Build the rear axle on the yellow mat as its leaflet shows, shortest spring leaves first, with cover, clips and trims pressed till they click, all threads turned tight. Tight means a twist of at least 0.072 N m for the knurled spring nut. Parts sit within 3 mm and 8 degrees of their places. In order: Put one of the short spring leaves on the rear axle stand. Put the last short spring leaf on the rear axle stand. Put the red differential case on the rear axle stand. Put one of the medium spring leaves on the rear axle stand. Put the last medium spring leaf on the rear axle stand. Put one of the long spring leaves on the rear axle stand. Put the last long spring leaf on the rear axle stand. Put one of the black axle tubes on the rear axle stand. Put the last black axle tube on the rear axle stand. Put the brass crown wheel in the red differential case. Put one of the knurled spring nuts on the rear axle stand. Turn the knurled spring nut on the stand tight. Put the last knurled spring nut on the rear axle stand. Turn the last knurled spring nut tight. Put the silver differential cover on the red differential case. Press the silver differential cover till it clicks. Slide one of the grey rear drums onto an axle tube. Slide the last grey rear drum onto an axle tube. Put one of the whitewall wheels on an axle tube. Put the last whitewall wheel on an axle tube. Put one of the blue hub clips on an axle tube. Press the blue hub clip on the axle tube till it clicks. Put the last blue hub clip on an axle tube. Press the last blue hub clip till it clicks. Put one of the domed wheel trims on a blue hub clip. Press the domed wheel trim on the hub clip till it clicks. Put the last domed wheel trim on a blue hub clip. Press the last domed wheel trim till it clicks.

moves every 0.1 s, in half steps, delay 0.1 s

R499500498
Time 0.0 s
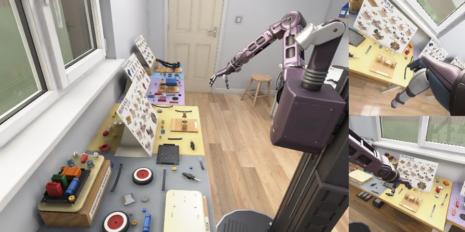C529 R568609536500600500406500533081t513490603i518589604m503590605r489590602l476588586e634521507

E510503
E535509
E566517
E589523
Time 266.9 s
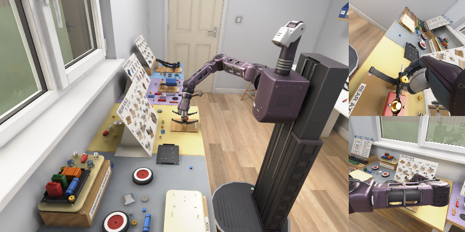C529 R521656523500600501459500409014t512526604i520552605m505552605r492533550l483533546e576585581

R502498496498524499500e504482502
hold
Rt503513496r499501499l500501499
hold
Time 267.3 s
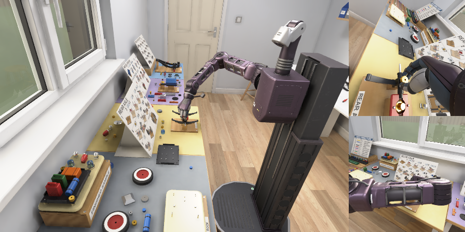C529 R521656523500600500449500414013t512526604i520552605m505552604r492533549l482533544e577583581

Rt502510497i500497499m500496499r500501499
R502498496502502501500t501503500i500499500m500499500r501500500l500499500
Rt500499500i500501500m500501500
R502498496502498501500t500497500i500503500m500503500r500499501
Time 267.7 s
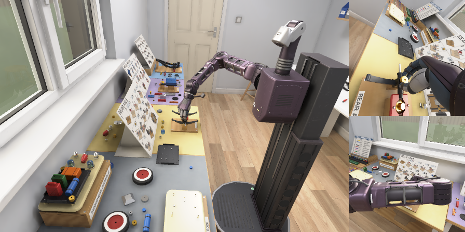C529 R520656523500600500448500414015t512524605i520552605m505552605r492534548l482533544e577583581

R501500498500492500500i500503500m500503500
R501500498500478500500
R501498498500464500500t500499500
R501500498501448498500m500501500r500500501l501500501
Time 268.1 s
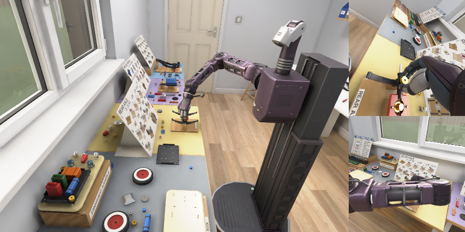C529 R521656522500600500462500408020t512522604i520555605m505555605r492533549l482533544e576585581

R501500498501436498500i500501500
R501500498500424500500m500501500r500500503l500500502e462518471
R501498498500416500500t500505500i500497500m500496500r499501506l500500506
R501498498500412500500t501505499i500499500m500498500l500500505
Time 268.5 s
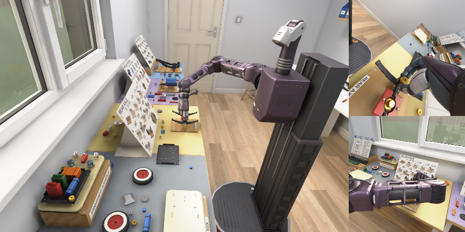C529 R521656523500600500514500401020t512523605i520555605m506555605r492533552l482532547e568589575

R501500498500418500500t500504500i500497500m500496500
R501500498502448501500t500504499i499500500m500500499r500500501
R501500498502488501500t500509498i499498500m500498499r500500498l500501499
R503500499502536501500t501514496i499496499m499496498l500500498e518488520
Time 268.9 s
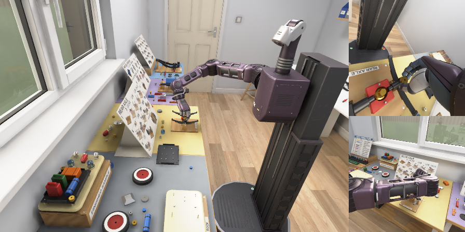C529 R520656523500600500549500413016t513525604i519553605m506553604r491534555l482533550e562592569

R503498499502572501500l501500498
R503498497500588500500t501513496i500495498m500495498r500500498l501500498
R502498496499588502500r500500498l501500498
R502498496499580502500r500500498l500500498e540478534
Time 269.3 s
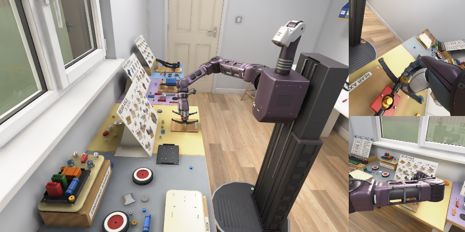C529 R520656523500600501495501400013t512526604i520552605m505552604r492534552l483533547e572589578

R502498496499572502500r500500498l500500498
R502496496499558502500t502513496r500500498l500500498
R502496496497544501500
R502498494498526499500t503513496r500501498l500501498
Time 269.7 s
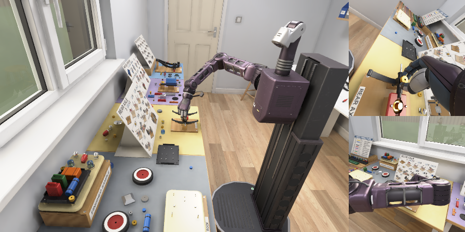C529 R520656523500600500452500412013t512526604i520552604m506552604r492534550l482533545e576584581

hold
hold
Rr500501498l500501499
R502498496500500500500
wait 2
